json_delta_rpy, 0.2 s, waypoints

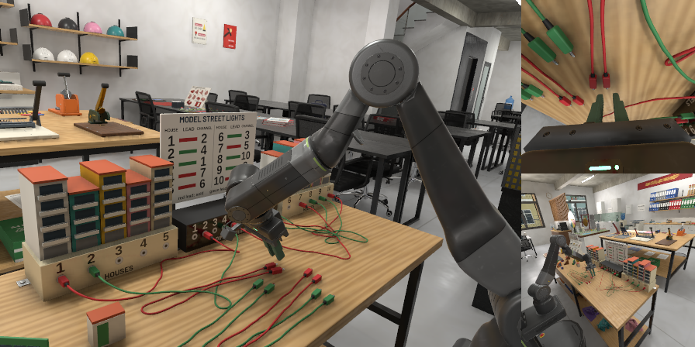R 571 23 40, -7 -49 -87, 99 -13 -1, 17. Base. Camera 49 663 466, 66 -71 -26, -71 -70 8

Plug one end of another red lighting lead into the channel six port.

{"arm": {"position": {"x": 2.5, "y": 6.4, "z": -19.8}, "rotation": {"roll": 0.0, "pitch": -0.1, "yaw": -1.3}}, "base": {"forward": 0.1, "left": 0.0, "turn_left": 0.0}}
